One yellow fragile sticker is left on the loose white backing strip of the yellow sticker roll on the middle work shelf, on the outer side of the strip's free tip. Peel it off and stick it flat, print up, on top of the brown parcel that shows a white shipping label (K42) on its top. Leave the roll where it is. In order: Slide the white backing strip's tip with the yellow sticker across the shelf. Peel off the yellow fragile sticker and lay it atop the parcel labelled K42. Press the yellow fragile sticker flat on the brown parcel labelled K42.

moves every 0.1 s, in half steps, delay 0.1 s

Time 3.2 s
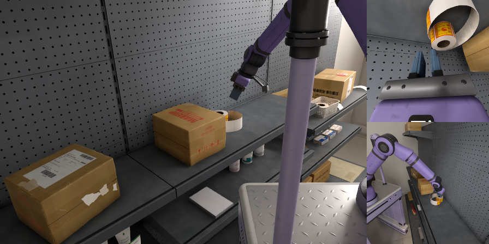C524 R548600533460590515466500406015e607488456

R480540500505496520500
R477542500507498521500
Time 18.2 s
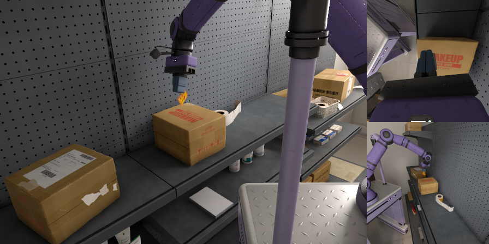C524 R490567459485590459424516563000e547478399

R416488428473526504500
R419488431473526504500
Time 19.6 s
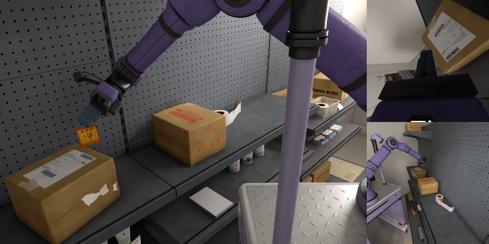C524 R429570410446549431468564570000e530492392

R447534457484516504500e472534488
R458528465487512501500
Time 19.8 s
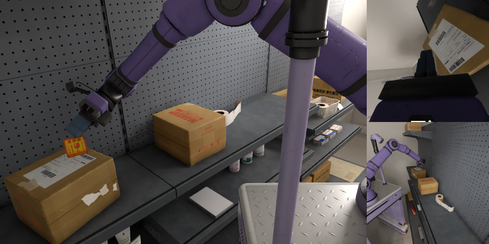C524 R422574404441544432472568568000e527496391

R478514480494508500500
R496500493
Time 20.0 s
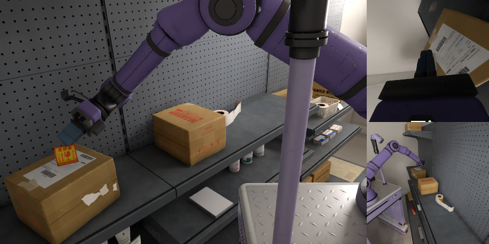C524 R418577401439541432475571566000e524500390

hold
hold
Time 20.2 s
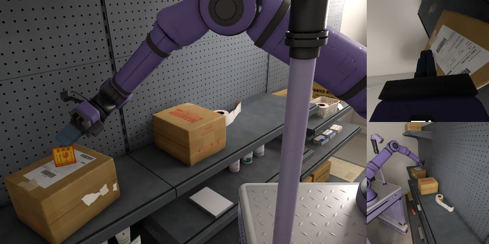C524 R418577401438541433475571566000e524500389

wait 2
R504498499
R504496499
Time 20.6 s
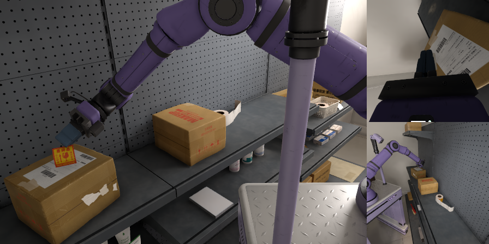C524 R418577401438541433475571566000e524500389

hold
hold
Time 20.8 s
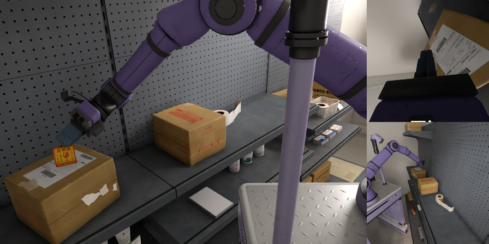C524 R418577401438541433475571566000e524500389

hold
Re503500511
Re507496521
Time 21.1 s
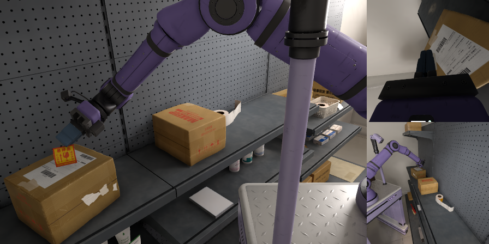C524 R418577401438541433475571566000e524500389

R503498500e511496528
R504502499e511496531
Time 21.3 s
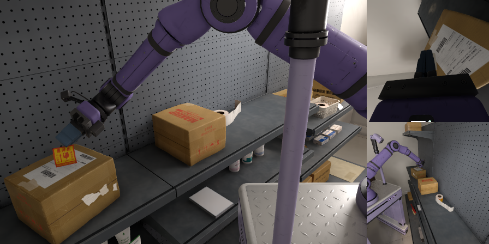C524 R418577401438541433475571566000e525499391

R504514493e507502527
R506526489501498501500e500508517
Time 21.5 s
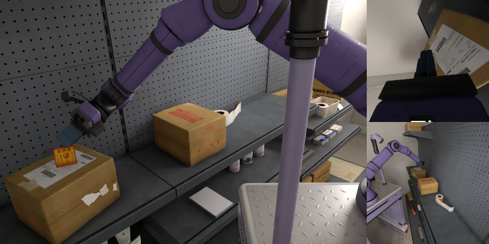C524 R418578401438541433475571566000e526499395

R504528496506498503500
R500524503511500506500
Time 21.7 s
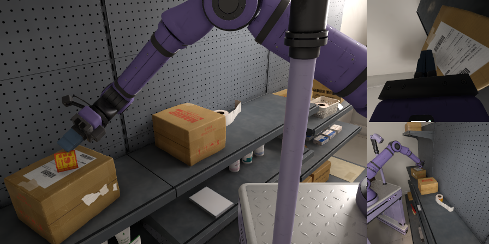C524 R419581400438541433474570566000e526499397

R498516507520500509500
R498510507527500510500
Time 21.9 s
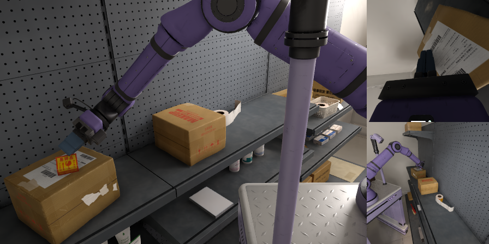C524 R418584401437543435472566570000e525500397

R500506506531500512500
R500504503532500513500
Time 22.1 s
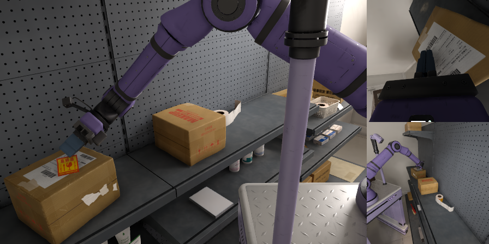C524 R418585402435547440470557577000e525500396

R501504501532500513500
R500506500534502512500e505486470
